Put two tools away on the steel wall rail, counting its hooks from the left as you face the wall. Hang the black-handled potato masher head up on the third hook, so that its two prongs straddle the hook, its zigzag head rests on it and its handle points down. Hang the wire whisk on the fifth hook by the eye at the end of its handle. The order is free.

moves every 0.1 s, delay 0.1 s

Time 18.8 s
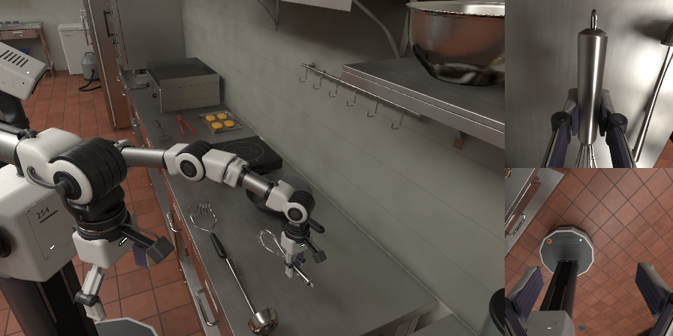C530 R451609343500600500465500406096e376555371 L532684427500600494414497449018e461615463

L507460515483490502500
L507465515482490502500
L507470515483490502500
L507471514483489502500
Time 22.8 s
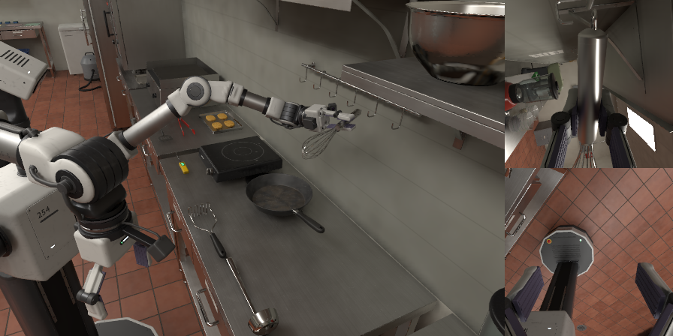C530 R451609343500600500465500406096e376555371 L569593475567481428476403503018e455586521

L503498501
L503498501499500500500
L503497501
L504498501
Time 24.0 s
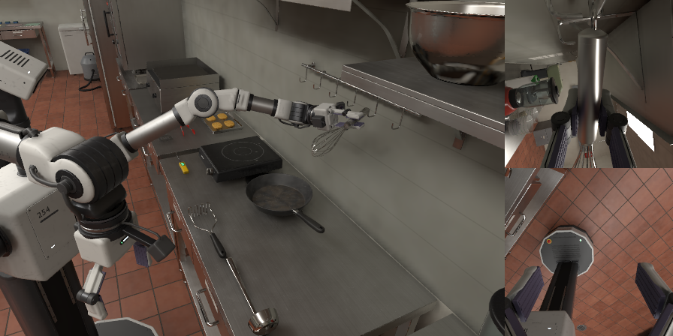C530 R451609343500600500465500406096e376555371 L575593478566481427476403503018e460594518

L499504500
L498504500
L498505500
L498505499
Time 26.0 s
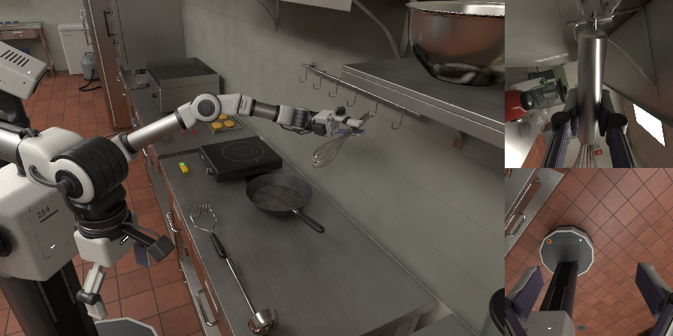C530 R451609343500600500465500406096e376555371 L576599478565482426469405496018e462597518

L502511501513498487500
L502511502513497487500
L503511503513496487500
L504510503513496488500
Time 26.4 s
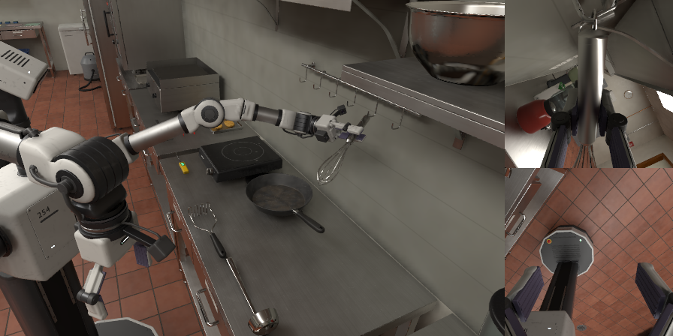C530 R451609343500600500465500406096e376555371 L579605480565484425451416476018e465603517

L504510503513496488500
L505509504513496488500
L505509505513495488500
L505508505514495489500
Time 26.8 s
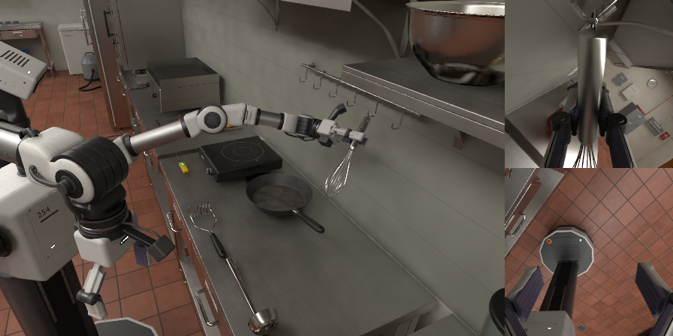C530 R451609343500600500465500406096e376555371 L582609482566487426440431458018e467608517

L505507506514495489500
L506506506514495489500
L506506507514495489500
L506505507514495489500
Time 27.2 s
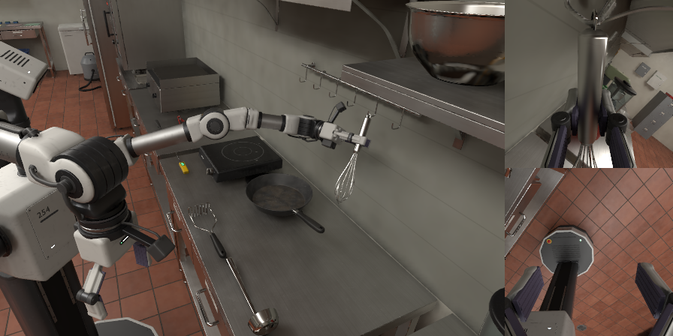C530 R451609343500600500465500406096e376555371 L585613484569492429435451442018e468613516

L505505508514494490500
L504504508513494491500
L503502507511495493500
L501500505508497495500
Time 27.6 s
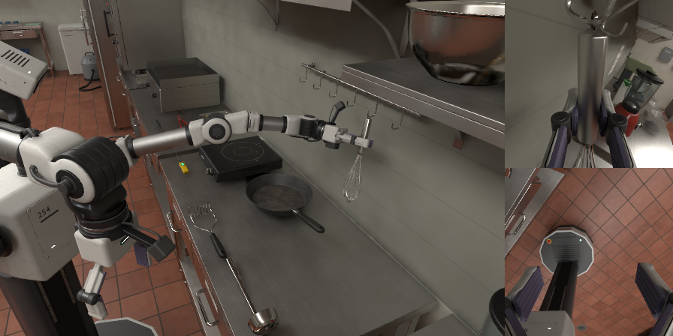C530 R451609343500600500465500406096e376555371 L588615488573495432434469431018e469616516

L499500502505498496500
L498499500
hold
hold
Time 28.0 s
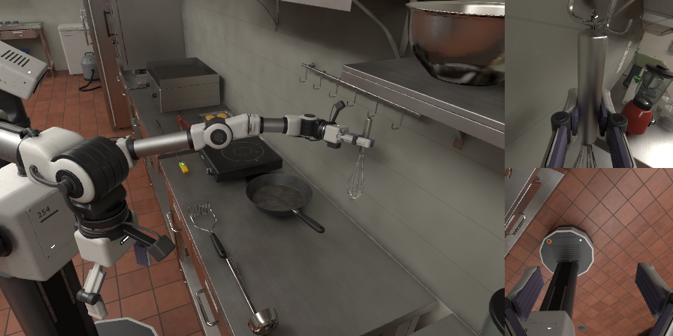C530 R451609343500600500465500406096e376555371 L590615489575496434435476428018e470620516

hold
L494498499501500500500
hold
hold
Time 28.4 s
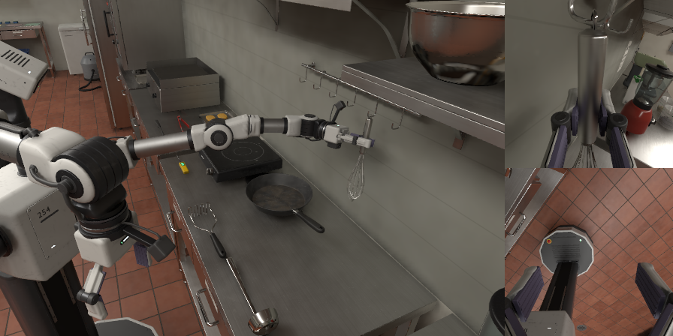C530 R451609343500600500465500406096e376555371 L590615489575497434435476428018e470620516

hold
L495499498500500500540
L495499498500500500540
L495499498500500500540
L495499499500500500528
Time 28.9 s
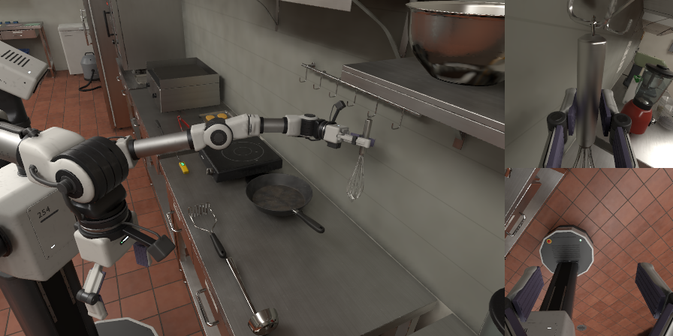C530 R451609343500600500465500406096e376555371 L590615489575496434435476428034e470620516

hold
hold
hold
hold
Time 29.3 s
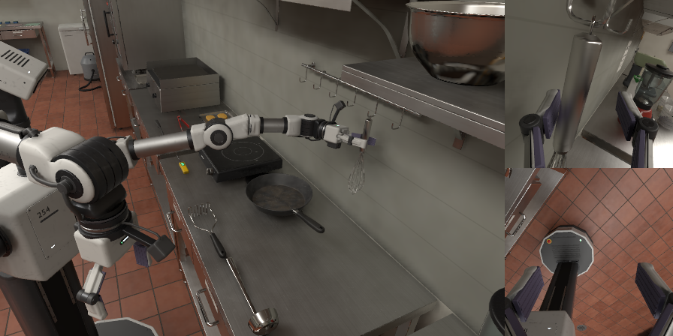C530 R451609343500600500465500406096e376555371 L590615489575496433435476428062e470620516

hold
L493499502
L489499506
L480499514
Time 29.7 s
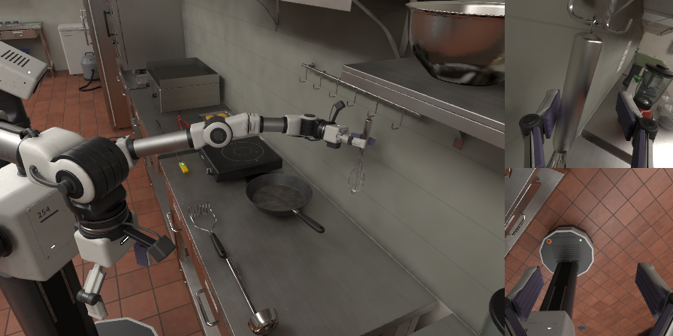C530 R451609343500600500465500406096e376555371 L589615490575496434435476428062e470619516

L471500520500500501500
L467501521495501506500
L468503517490502512500
L473506510488503516500
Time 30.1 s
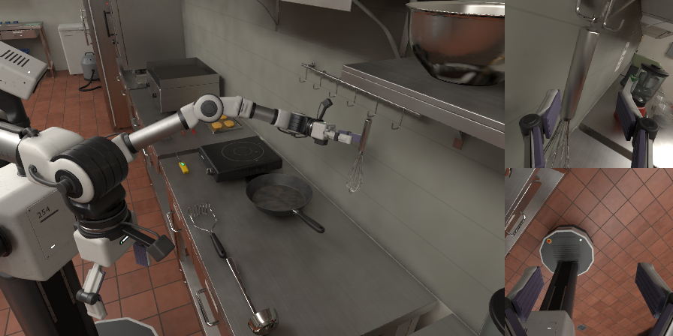C530 R451609343500600500465500406096e376555371 L579616497575496434436470429062e462601526

L476508504489504517500
L478510500490505518500
L479511498491505519500
L478512497492505520500
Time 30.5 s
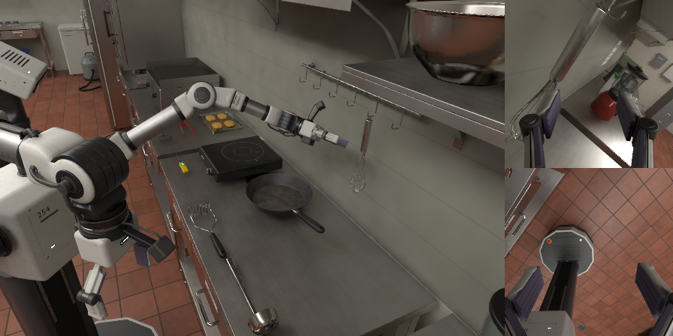C530 R451609343500600500465500406096e376555371 L570620499572502430443445439062e456594535

L477512496493505520500
L476513495495505520500
L476514495497505520500
L475514495499505521500
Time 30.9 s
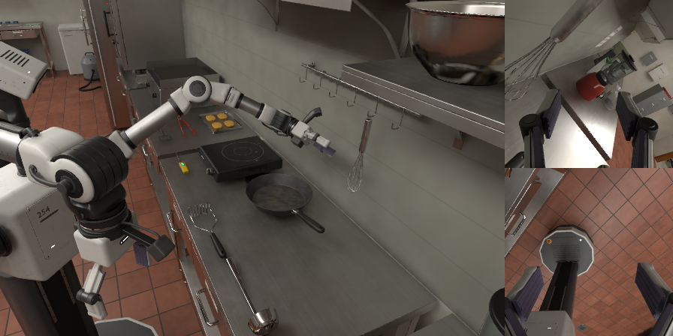C530 R451609343500600500465500406096e376555371 L561625497565514425457426449062e451591539

L474516495501504521493
L473516495503503521500
L472517495505503521500
L472517496508502520500
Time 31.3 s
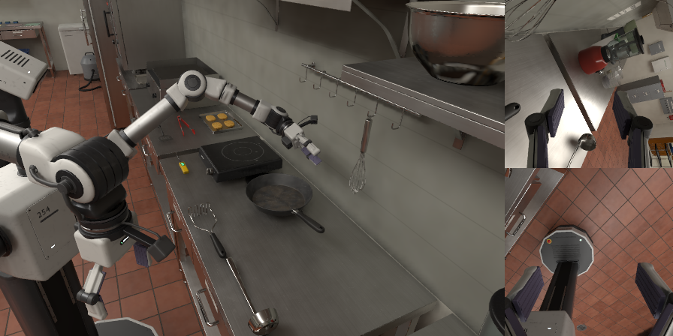C530 R451609343500600500465500406096e376555371 L551632495555532423477417450055e447588543

L473517496510501520500
L473517495511500519500
L472518495513499518500
L472517496515498517500
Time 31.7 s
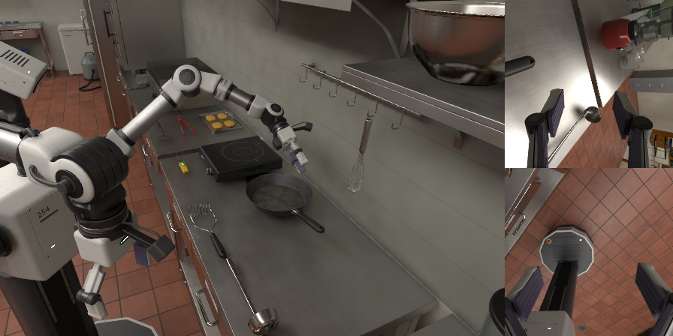C530 R451609343500600500465500406096e376555371 L539640493541557429501421438055e443582543

L472517496516497516500
L472517496516495514500
L472517496516494513500
L472517497517493513500
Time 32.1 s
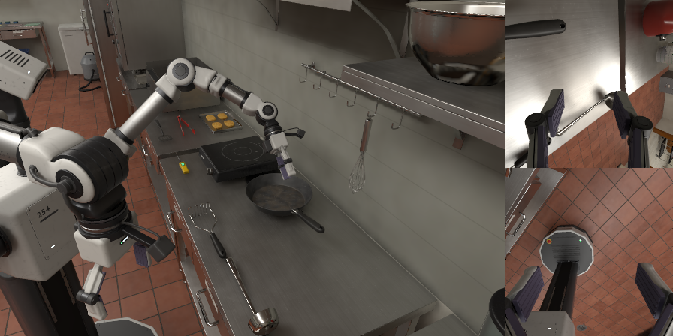C530 R451609343500600500465500406096e376555371 L529647491533575442517435426055e440578541

L472517497517492512500
L471518496516490511500
L470518496515488510500
L470517496512486510500
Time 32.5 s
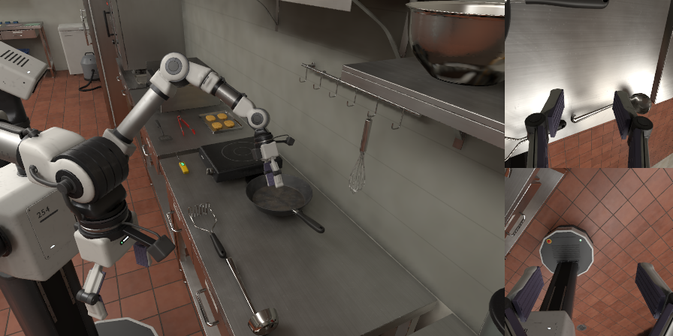C530 R451609343500600500465500406096e376555371 L517655489524591466539459417055e437570532

L471516496509484510500
L475514496503483510500
L478512496499482510500
L480510496496482509500
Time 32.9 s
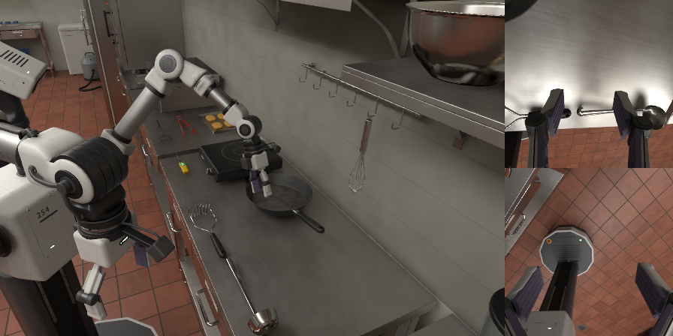C530 R451609343500600500465500406096e376555371 L508661488519595477559470425055e435567527

L480510496496482509500
L480511497496481509500
L479511497497481509500
L479511496498481509500
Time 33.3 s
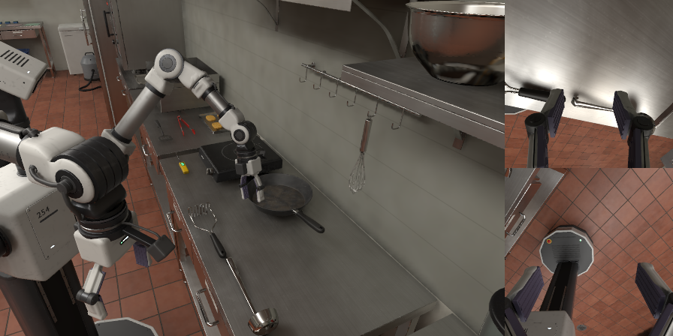C530 R451609343500600500465500406096e376555371 L499666486513596476582476448055e435567528

L480510496499482509500
L480510496499482510500
L479511496500481510500
L479511497501481509500
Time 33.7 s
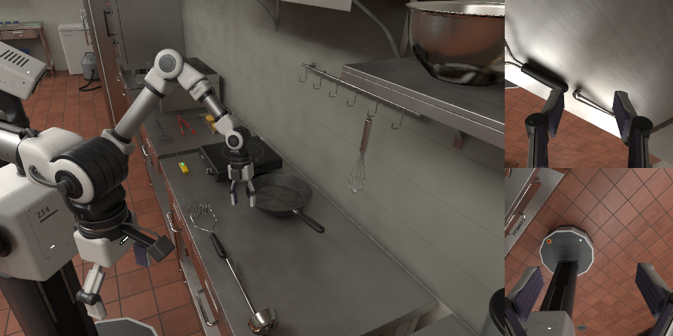C530 R451609343500600500465500406096e376555371 L493670485507597477594486468055e435567527

L479511497502481508500
L479511497502482508500
L479511496503482508500
L479511496505482508500
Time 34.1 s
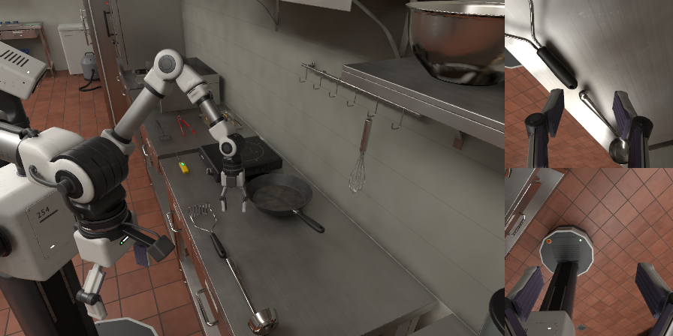C530 R451609343500600500465500406096e376555371 L484676483500598481600499497055e436566523

L479511497507482507500
L479512497509482506500
L478512497510482506500
L478511497512484504500
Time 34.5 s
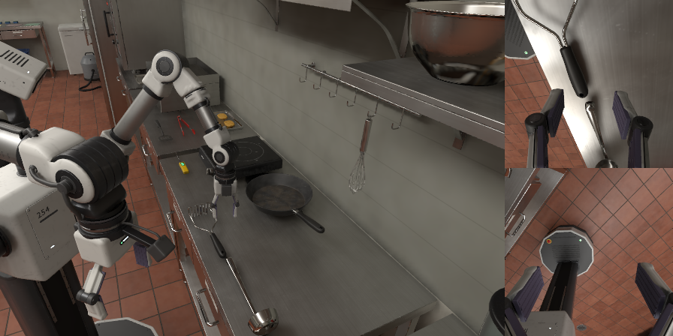C530 R451609343500600500465500406096e376555371 L476681482495600492597507523055e437565512

L479511498513486502500
L482510498514488501500
L485508499513491500500
L489505499510494500500
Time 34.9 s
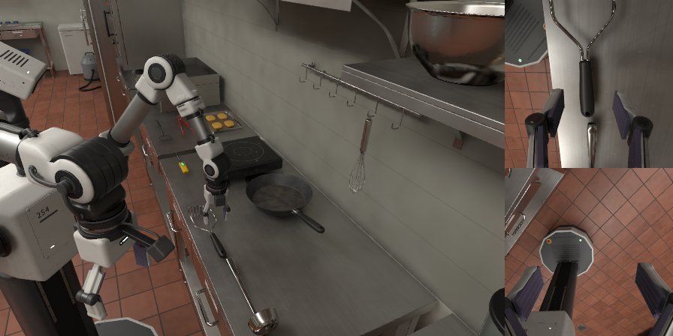C530 R451609343500600500465500406096e376555371 L469685481493599508592504540055e436564498

L492503500506496500500
hold
L498500501
hold
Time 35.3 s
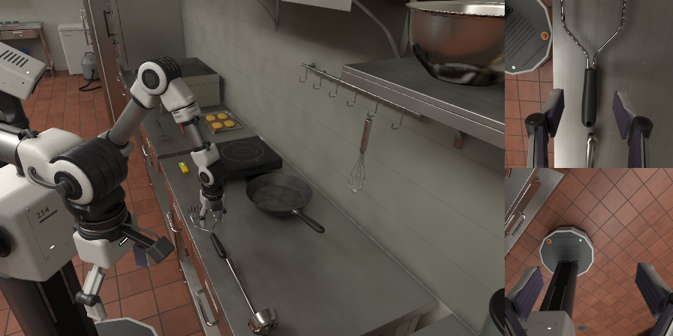C530 R451609343500600500465500406096e376555371 L467686480492599515590500544055e435564489

hold
hold
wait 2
L500500501
hold
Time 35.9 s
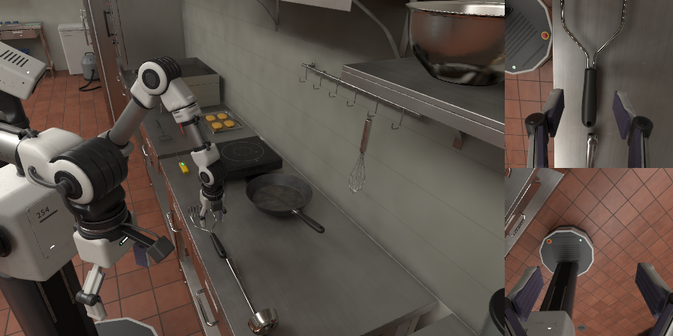C530 R451609343500600500465500406096e376555371 L467686480492599515590500544055e435564489

L500500501
hold
hold
hold
L499506500
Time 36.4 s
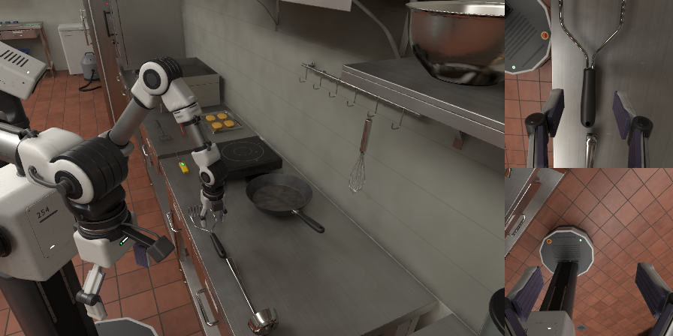C530 R451609343500600500465500406096e376555371 L467686481492599515590501544055e436564489

L499513500501500499500
L500523500
L500530500
L500531500
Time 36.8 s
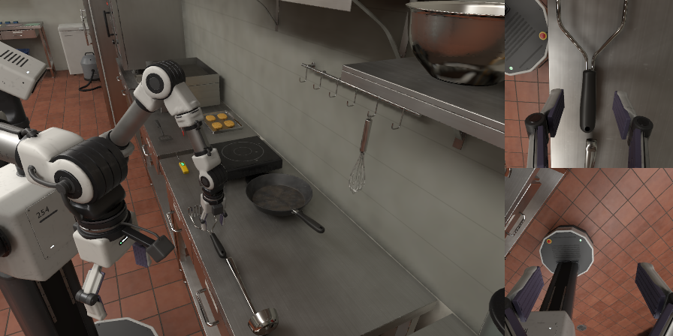C530 R451609343500600500465500406096e376555371 L467693481493598516590500544055e441570486

L499528500
L499521500
L498517500
L499511500
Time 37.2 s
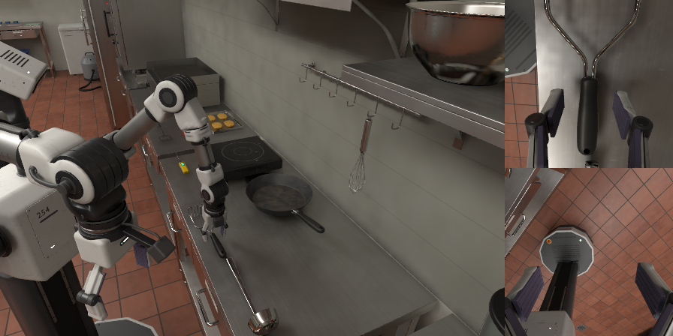C530 R451609343500600500465500406096e376555371 L468703480492598516590500544055e446576484

L499507501
hold
hold
L499499500
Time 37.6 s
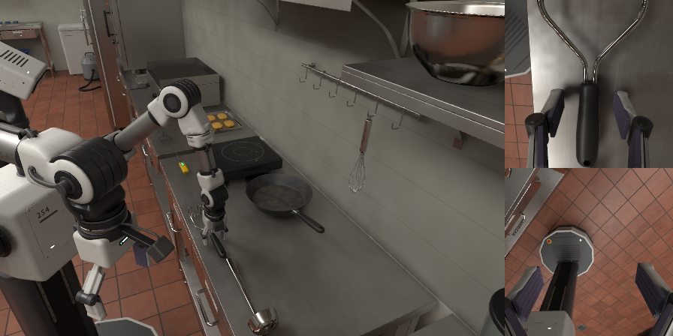C530 R451609343500600500465500406096e376555371 L468707480493598516590500544055e449578483

L499499500500500500460
L499500500500500500460
L499500500500500500460
L499500501500500500460
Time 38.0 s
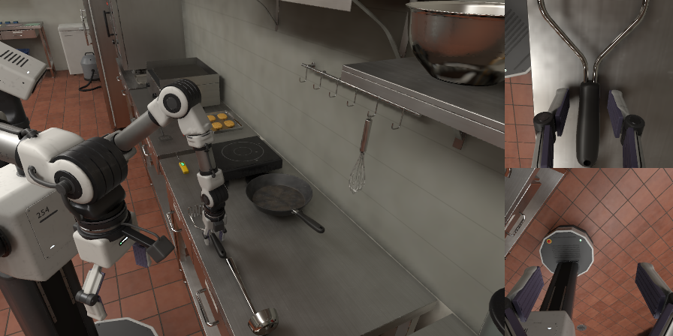C530 R451609343500600500465500406096e376555371 L468707480493598516590500544032e449578483

L499499501500500500477
hold
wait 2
L499492500
L499482500
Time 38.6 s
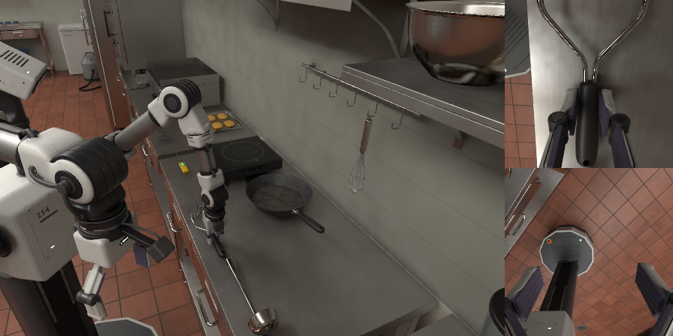C530 R451609343500600500465500406096e376555371 L468707480493598516590500544022e449579483

L499466501
L500453502501500499500
L506445505505503499500
L512446509508506498500
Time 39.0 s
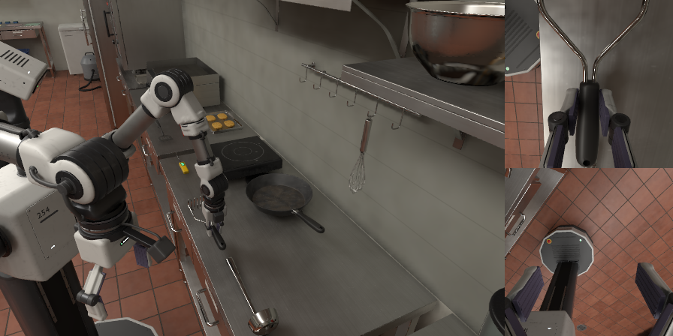C530 R451609343500600500465500406096e376555371 L468695481494599516590499544022e441570486

L520453513512508497500
L525462516515510495500
L528471518517512495500
L528477518517512495500
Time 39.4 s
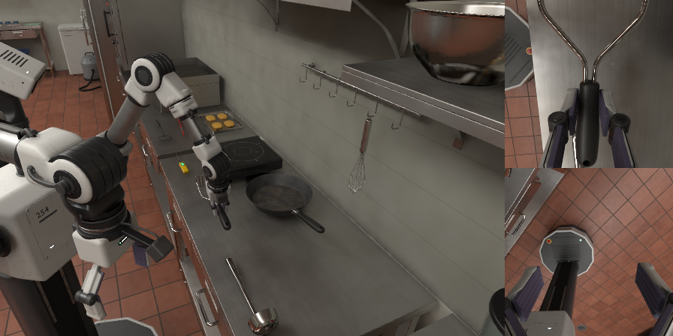C530 R451609343500600500465500406096e376555371 L475676485500596529594490534022e431561487

L527481518517512494500
L527482518517512494500
L528481518517512494500
L528481518517512494500
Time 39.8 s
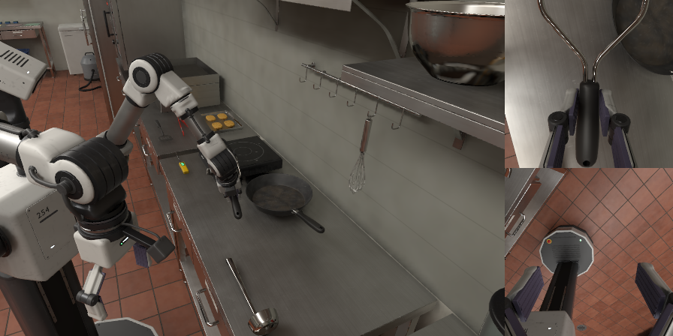C530 R451609343500600500465500406096e376555371 L486668493512586549597478514022e430562485

L528482517517512494500
L527482517517512494500
L528482517517513494500
L528482517516513494500
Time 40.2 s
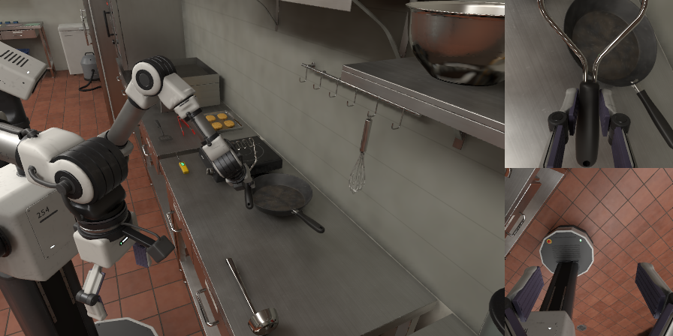C530 R451609343500600500465500406096e376555371 L499660501529570565595470490022e433564485

L528481517516512494500
L527481517517512494500
L527482516517512494500
L527482516517512494500
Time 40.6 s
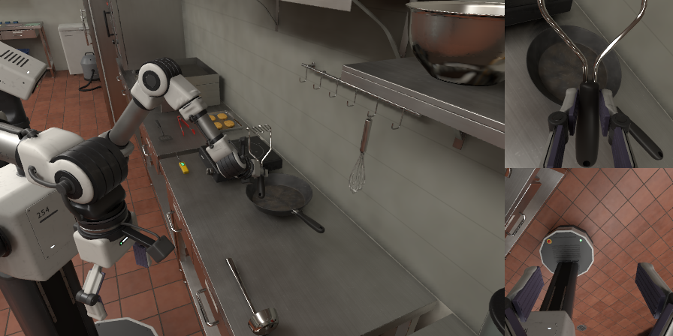C530 R451609343500600500465500406096e376555371 L509654507543555571590469470022e436565488

L528481516516512494500
L528481516516513494500
L527481516516513494500
L526482516516512494500
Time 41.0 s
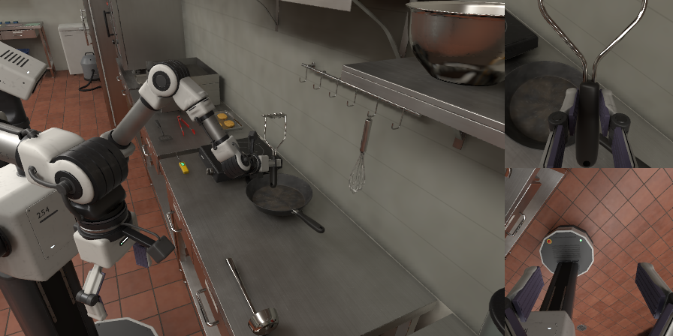C530 R451609343500600500465500406096e376555371 L522645514560533573580472447022e442568497

L527482516517512494500
L527482516517513494500
L527482515516513494500
L527482516516512494500
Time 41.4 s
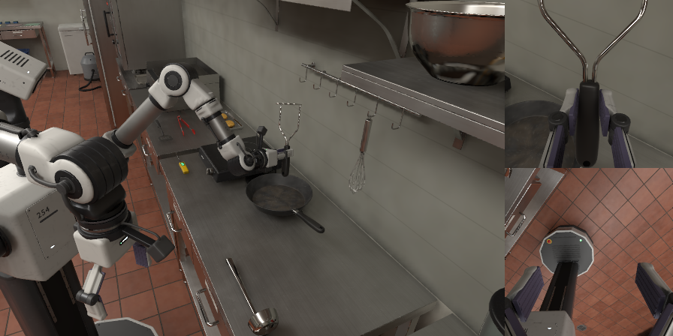C530 R451609343500600500465500406096e376555371 L533638521573513567568481429022e446573509

L528481516516512494500
L529482517516512494500
L533485518514511495500
L535489520511509496500
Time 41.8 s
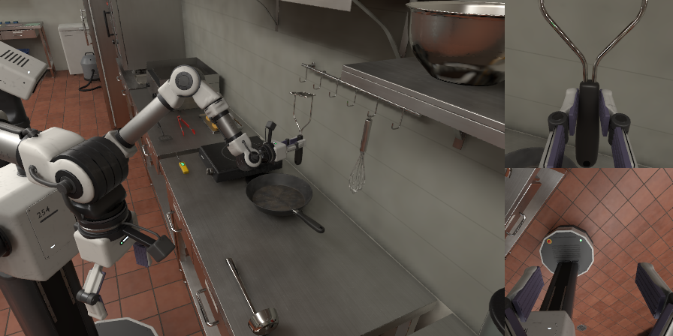C530 R451609343500600500465500406096e376555371 L544632527582496557556492418022e449577519

L532493518507506497500
L525497514504504498500
L516498509
L509499505
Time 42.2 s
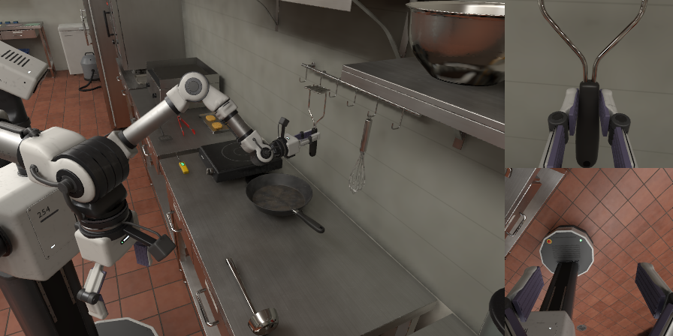C530 R451609343500600500465500406096e376555371 L557629534586487549549499413022e452585527

hold
hold
hold
hold
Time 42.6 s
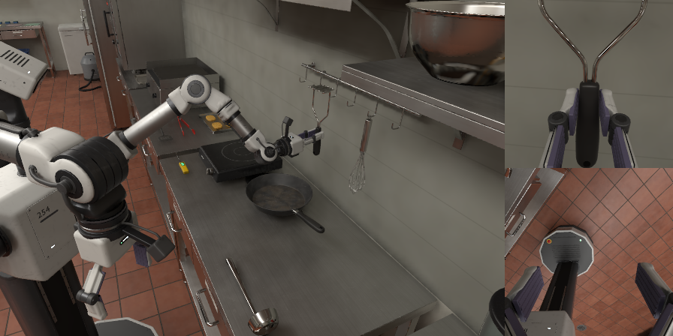C530 R451609343500600500465500406096e376555371 L559630536587487548548500412022e453586527

hold
hold
L498498499
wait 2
L501498500
L504499502
L507500504
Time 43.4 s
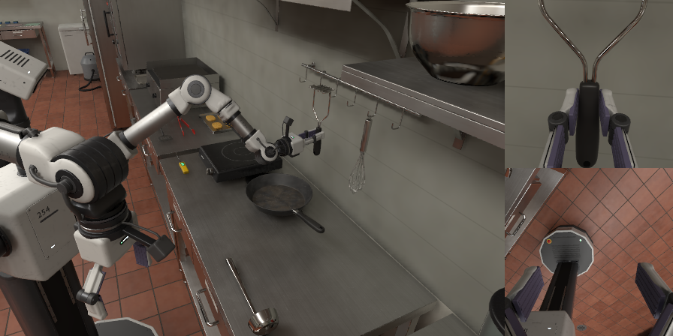C530 R451609343500600500465500406096e376555371 L560630536587487548548500412022e453587527

L509501506501499499500
L510502506
L509503505
L505503503
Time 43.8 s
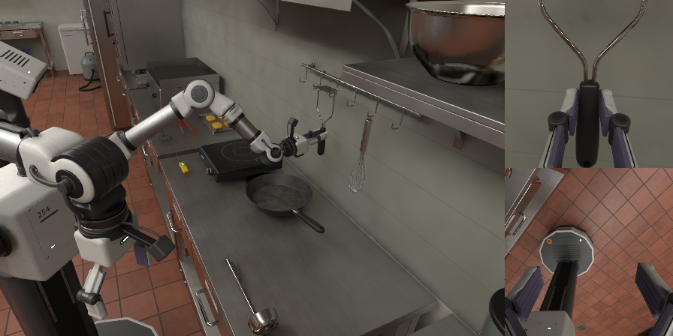C530 R451609343500600500465500406096e376555371 L565631539586486549549500413022e457591526

L501503501
L499503500
L498501499
hold
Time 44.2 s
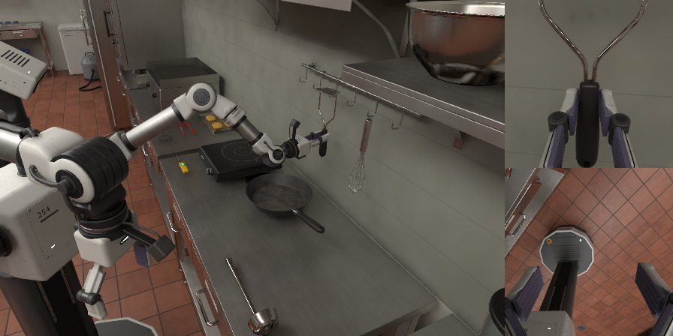C530 R451609343500600500465500406096e376555371 L566633539586486549549500413022e457592526

hold
L498499500501500499533
hold
hold
L498498499500500500500
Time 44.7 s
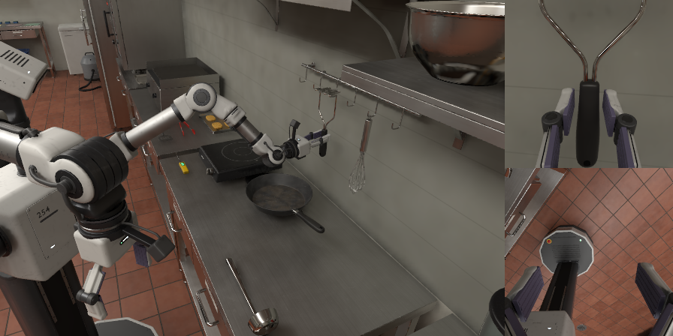C530 R451609343500600500465500406096e376555371 L566633539586485549549500413043e458592526

hold
L498498499
L496499498
L491500495
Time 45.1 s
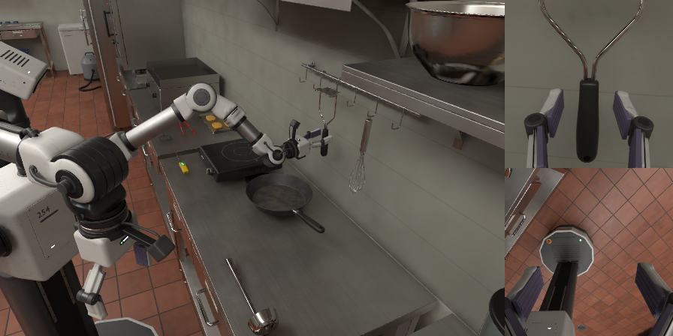C530 R451609343500600500465500406096e376555371 L566633539586485549549500413056e458592526

L481501490
L470502485
L461502481
L456501479
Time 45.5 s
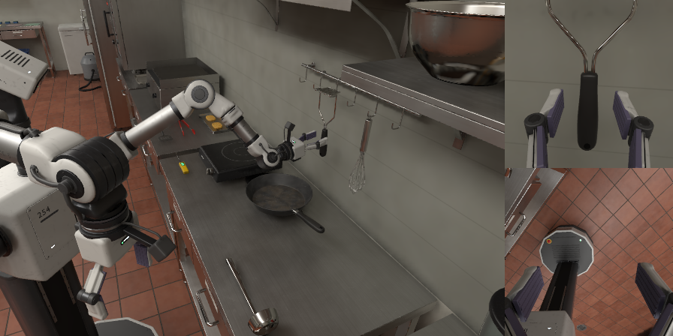C530 R451609343500600500465500406096e376555371 L560634536586485548549500413056e455589526

L456500480
L460499482
L468499486
L478499490
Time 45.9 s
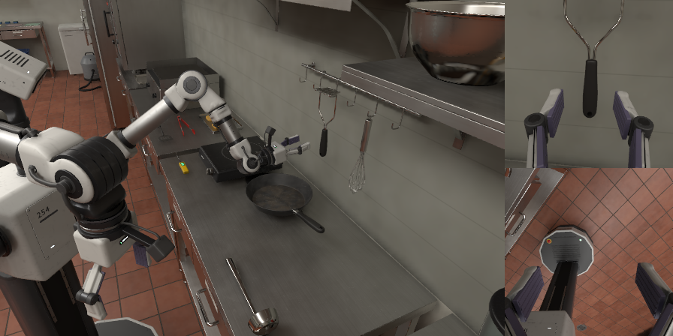C530 R451609343500600500465500406096e376555371 L543635528586486548549500413056e451582526

L487499494
hold
hold
hold
